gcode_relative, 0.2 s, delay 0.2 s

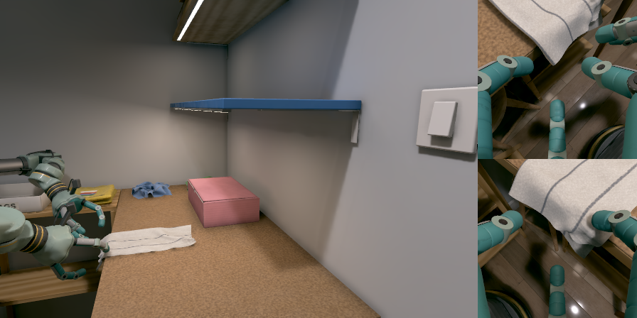R 538 -13 3, 52 62 -59, 44 -78 -44, 77, tips 0 -47 147, 40 23 147, -40 23 147. L 509 106 19, 61 -53 -59, -34 -85 41, 55, tips 0 36 147, 31 -18 147, -31 -18 147. Base. Camera 750 -813 385, 23 96 -17, 97 -23 1

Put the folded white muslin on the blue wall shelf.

T1 G91 G1 X14.4 Y4.8 Z-2.3 A0.0 B0.0 C0.0 S76.7
T2 G91 G1 X2.5 Y-1.5 Z-2.4 A0.1 B-0.2 C-0.1 S55.5
